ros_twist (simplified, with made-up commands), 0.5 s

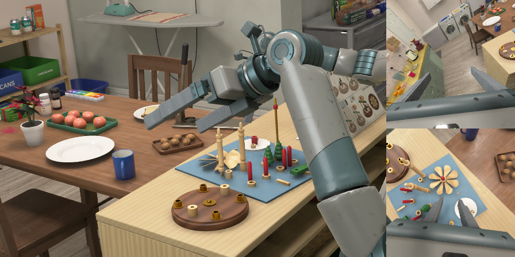R 765 -389 146, 23 24 -94, 50 -86 -9, 47. L 460 553 491, 86 1 -52, -21 -91 -36, 128. Base. Camera -105 1473 876, 47 -81 -35, -88 -47 -9

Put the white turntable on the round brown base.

right_twist: {linear: {x: 0.019, y: -0.116, z: -0.073}, angular: {x: -0.23, y: 0.19, z: -0.36}}
right_gripper: {position: 0.047}
left_twist: {linear: {x: 0.000, y: 0.000, z: 0.000}, angular: {x: 0.00, y: 0.00, z: 0.00}}
left_gripper: {position: 0.128}
cmd_vel: {linear: {x: 0.000, y: 0.000}, angular: {z: 0.000}}
